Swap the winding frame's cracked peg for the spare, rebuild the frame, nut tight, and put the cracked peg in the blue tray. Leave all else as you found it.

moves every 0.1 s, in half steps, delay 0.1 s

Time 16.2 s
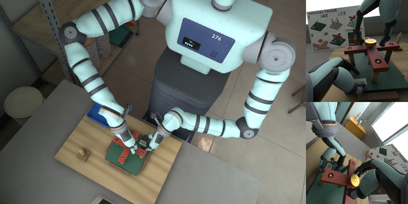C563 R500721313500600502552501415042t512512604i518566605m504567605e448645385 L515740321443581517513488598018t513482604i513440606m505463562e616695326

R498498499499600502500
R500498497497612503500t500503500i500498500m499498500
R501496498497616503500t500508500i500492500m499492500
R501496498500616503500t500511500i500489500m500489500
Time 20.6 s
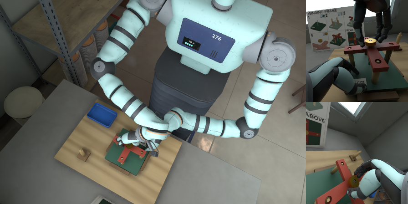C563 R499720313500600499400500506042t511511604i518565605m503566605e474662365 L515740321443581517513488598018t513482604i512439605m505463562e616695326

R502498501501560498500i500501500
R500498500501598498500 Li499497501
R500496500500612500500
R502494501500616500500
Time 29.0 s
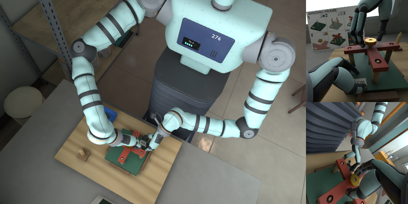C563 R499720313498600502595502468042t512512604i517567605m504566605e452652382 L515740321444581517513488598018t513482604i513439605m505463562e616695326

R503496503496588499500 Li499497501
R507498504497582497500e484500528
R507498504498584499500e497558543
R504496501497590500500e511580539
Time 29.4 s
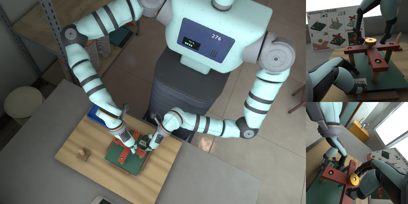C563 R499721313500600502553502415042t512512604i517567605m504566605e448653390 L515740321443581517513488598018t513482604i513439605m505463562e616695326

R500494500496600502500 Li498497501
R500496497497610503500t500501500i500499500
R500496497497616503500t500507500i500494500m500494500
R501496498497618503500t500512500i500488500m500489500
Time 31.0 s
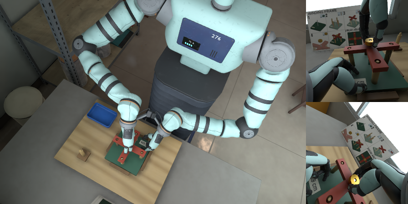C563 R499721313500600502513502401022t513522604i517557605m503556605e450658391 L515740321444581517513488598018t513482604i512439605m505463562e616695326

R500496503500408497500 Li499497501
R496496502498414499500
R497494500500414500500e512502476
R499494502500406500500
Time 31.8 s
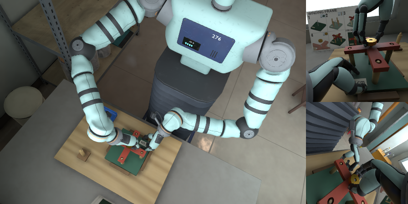C563 R499720313500600501600500495021t513523604i517557605m503555605e457654377 L515740321443581517513488598018t513482604i513440605m505463562e616695326

R499496502500380500500
R497494503499382502500t500517495i500483495m501493497e584486427 Li498496500
R499494502499382502500t500515496i500485496
R499496502500384503500t500511497i500488497m501495498
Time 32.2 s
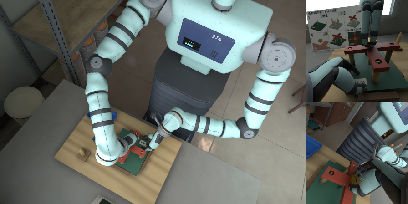C563 R499720313500600500565500576022t512523604i517557605m503556605e474654360 L515740321443581517513488598018t513482604i513440605m505463562e616695326

R499496502500384503500t502513497i499488497
R497494500500382503500t503513497i499489497
R497496500499384502500t503515496i499488496m500494498
R500496500499386502500t504518495i500487496e486500507
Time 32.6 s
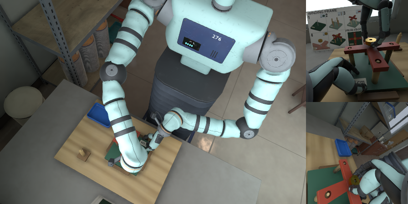C563 R499720313500600500470500595022t510521604i517556606m503556605e484654355 L515740321443581517513488598018t513482604i513439605m505463562e616695326

R499496502500386500500t504520494i500486495m501493497
R499496502500384500500t502511498i500492498m501497499
R500496500500386500500t500501500i499500500m500501500
R500496500500410500500t499499500i499501500m500502500
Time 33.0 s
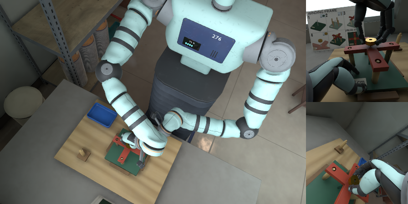C563 R499720313500600500411500546022t511521604i518555605m503555605e479657359 L515740321443581517513488598018t513482604i513439605m505463562e616695326

R499496502499456502500t499499500i500502500m500502500
R500498503499488502500t499499500i500502500m500502500
Rt500499499i500503500m500503500
Rt501494499i500508500m500508500
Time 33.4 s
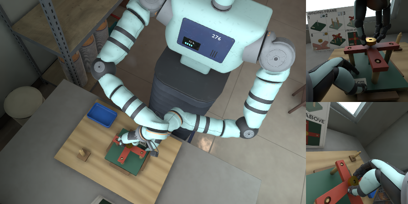C563 R499720312499600499400500505028t511518605i517558606m503557605e474663365 L515740321443581517513488598018t513482604i513439605m505463562e616695326

Rt501492499i500509500m500509500
Rt501495500 Li498497501
R502498501t501498500
hold
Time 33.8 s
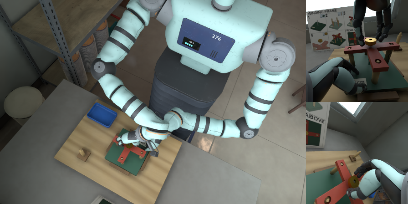C563 R499720312500600499400500506043t512511604i517567606m503567605e474663365 L515740321443581517513488598018t513482604i513439606m505463562e616695326

R502498501
Ri501500500
Li498497500
R502498501501506498500
R500498503501544498500
R499498502500590500500
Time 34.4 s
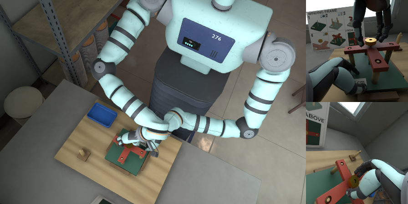C563 R499720313500600500400500508043t512511604i518567606m503567605e474663365 L515740321443581517513488598018t513482604i512439606m505463562e616695326

R500496500500612500500
R500494500500616500500
R502494501500616500500
R500494503500616500500 Li499497500
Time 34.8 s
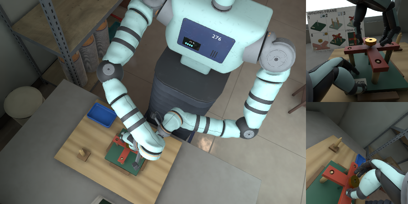C563 R499720313500600500443500582044t512511604i518567606m503567605e484652354 L515740321443581517513488598018t513482604i512440605m505463562e616695326

R499496502500616500500
R499498502500614500500
R500498503498614499500
R499496504498616499500
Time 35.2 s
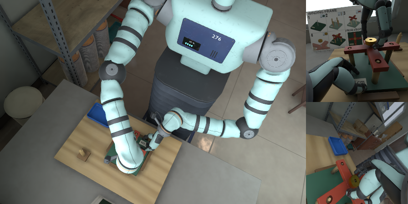C563 R499720313499600500529500596044t512511604i518567606m503567605e480651356 L515740321443581517513488598018t513482604i513439605m505463562e616695326

R499496504500616500500
R500498503498616499500e417502563
R500498503498616499500
R499498504498616499500
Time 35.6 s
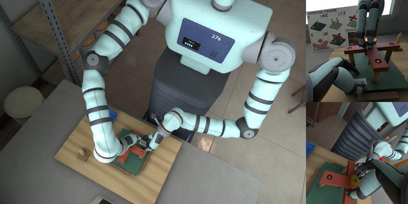C563 R499720313498600501593501537043t512511604i518567606m503567605e462652369 L515740321443581517513488598018t513482604i513439605m505463562e616695326

R500498503498616499500e432488576
R502498501497612497500
R502498501496596499500 Li498498501
R502496501497576500500e478444510
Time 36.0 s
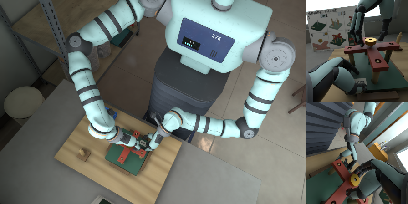C563 R499720313499600502588502452043t512511604i518567606m503567605e450646382 L515740321444581517513488598018t513482604i513439605m505463562e616695326

R503496503498566499500
R506498505498566499500e490496515
R507498504498572499500e491568545
R502496501498578499500e501592545
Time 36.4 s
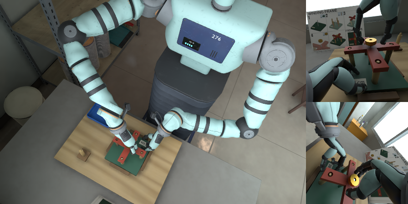C563 R500720313500600502551502414043t512511604i518567606m503567605e448646386 L515740320443581517513488598017t513482604i513440606m505463562e616695326

R497496500499590502500
R498498499499606502500
R500496497497616503500t500506501i500494500m500495500 Li499497500
R501496498499618504500t500511501i500488500m500489500
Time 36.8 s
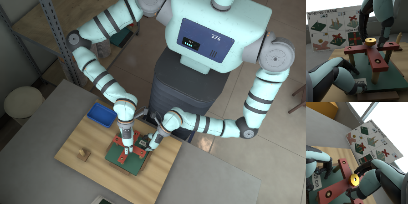C563 R499720313502600501491502400043t512511604i518567606m503567605e451659389 L515740321444581517513488598018t513482604i512439606m505463562e616695326

R501498498500618503500t500512500m500489500e579570457
R502498501500616503500t501505499i499497499m500498500
R503496503500588506500t501510498i499495498m500498499 Li498497500
R502498501502540504500t503515496i499492497m500498498
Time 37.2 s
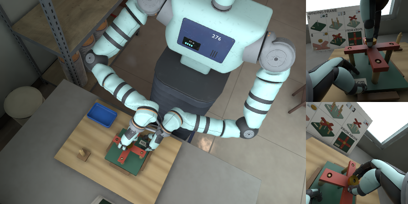C563 R499720313503600499416502445026t511519605i518557606m503557605e467675381 L515740321443581517513488598018t513482604i513439605m505463562e616695326

R499498502500486503500i500491498m500496499
R499498502500432503500t503515496i500490498m500496499e440456517
R499498502502400501500
R499498502503388500500
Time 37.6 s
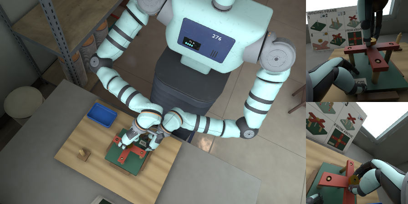C563 R500720313501600499420500440023t512521604i518556605m503556604e466674381 L515740321443581517513488598018t513482604i513439605m505463562e616695326

R500498503501386498500 Li499498500
R500498503501388498500e441430531 Li499499500
R500498503500388500500
R502500504501390498500
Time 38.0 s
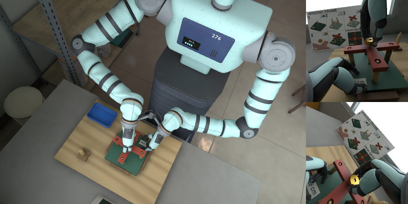C563 R500720313500600501503501400022t512522604i518556605m503555604e449655389 L515740321443581517513488598018t513482604i513439605m505463562e616695326

R502498504501400498500e490406465
R500498503500416497500
R497498500500426500500e509488481
R497498500500422500500t501512497e513548498
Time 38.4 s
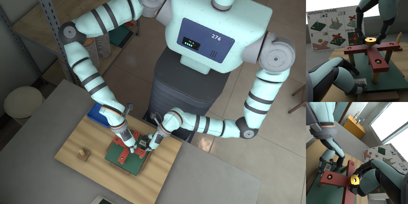C563 R499720313499600501567501426022t512522604i518557605m503556604e449642383 L515740320443581517513488598018t513482604i513440605m505463562e616695326

R500498503501406498500
R500498503501394498500
R500498503501388498500
R500498503501388498500
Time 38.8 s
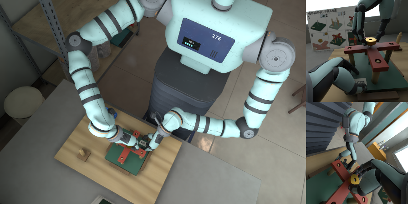C563 R499720313499600501598501479022t512523604i518558606m503556604e454651379 L515740321444581517513488598018t513482604i513439605m505463562e616695326

R502498501500388500500
R500498503500388500500
R500496503502390501500
R500496500500390503500e580490444 Li498497501
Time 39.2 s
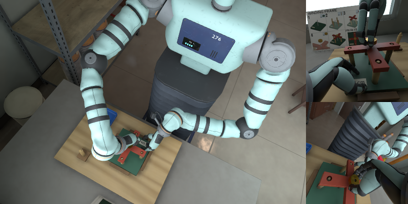C563 R499720313500600500573500568022t510523604i518557606m503557605e474653360 L515740321443581517513488598018t513482604i513440605m505463562e616695326

R500498500500390503500
R500498503500388503500
R500498503500390500500e527492484
R499496502500392500500
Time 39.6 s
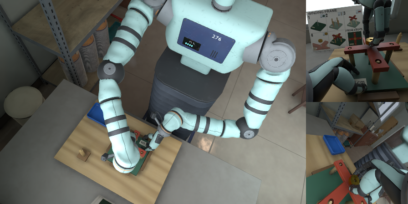C563 R499720313500600499496501600022t510522604i518556605m503556604e484651354 L515740321443581517513488598018t513482604i513440606m505463562e616695326

R499494502500392503500
R499494502499410502500
R499496502500452500500
hold
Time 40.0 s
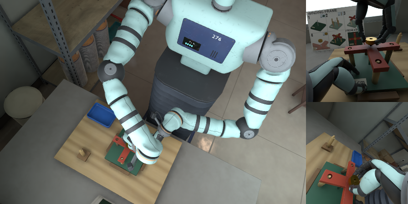C563 R499719313500600499431500572022t510522604i518556605m503556604e481652355 L515740321443581517513488598018t513482604i513440606m505463562e616695326

Li499497500
Rt504513497
R500492503
R500480503 Li498496500
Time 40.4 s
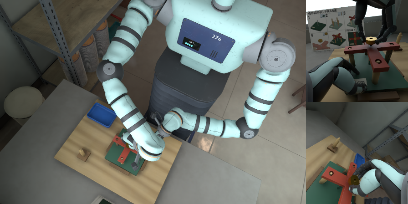C563 R499719312500600500429500571022t510522604i518556605m503556604e482652355 L515740321443581517513488598018t513482604i513440605m505463562e616695326

R499474502500516500500
R497476503500554500500
R497482503500586500500
R497486503500600500500
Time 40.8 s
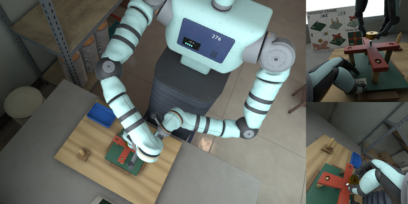C563 R499715313500600499444500583022t512521604i518556605m503555604e481648354 L515740321443581517513488598018t513482604i513439605m505463562e616695326

R497486503500606500500
R493488505498608499500
R489490506498608499500
R487492510501608498500e435514545
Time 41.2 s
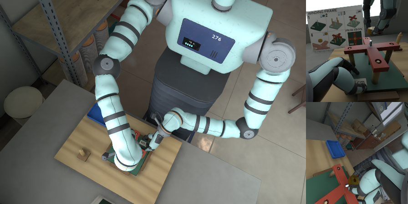C563 R498713313499600499530501595022t512521604i518556605m503555604e475644357 L515740321443581517513488598018t513482604i513440605m505463562e616695326

R482494511501608498500
R480496511498610499500
R477498512498610499500 Li498496501
R477498512500608497500t501513497e427496588
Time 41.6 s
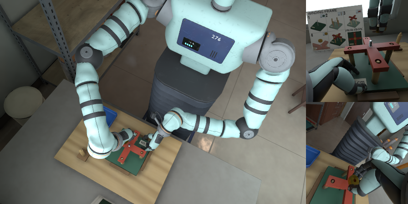C563 R494712315498600500586501551022t512521604i518556605m503555604e462646368 L515740321443581517513488598018t513482604i513440605m505463562e616695326

R477498512498608499500e436488587
R477498512498608499500e444480586
R477498512498606499500e455470577 L504502501t500504500i499492500
R475498513498600499500e466456558 L511492499t500510500i499485500
